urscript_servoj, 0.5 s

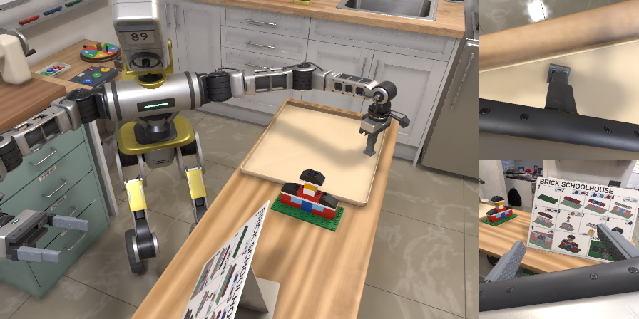R joints 93 46 -84 48 -11 66 -100, 639 -246 213, 40 91 -7, 87 -36 33, 110. L joints 111 85 -102 57 -93 98 -4, 336 670 27, 0 1 -100, 41 -91 -1, 0. Torso joints 230. Base. Camera 1235 -91 818, -75 25 -61, 31 95 1
servoj([1.6161, 0.8070, -1.4704, 0.8353, -0.2007, 1.1466, -1.7425]) # right
rq_move(0) # right
servoj([1.9326, 1.4836, -1.7836, 0.9998, -1.6299, 1.7101, -0.0740]) # left
rq_move(255) # left
set_torso([0.230])
set_base([0.000, 0.000, 0.0000])

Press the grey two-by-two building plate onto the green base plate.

servoj([1.9534, 1.5131, -1.7589, 1.0540, -1.6501, 1.7395, -0.0501]) # left
rq_move(162) # left
set_base([0.000, 0.000, -0.0001])
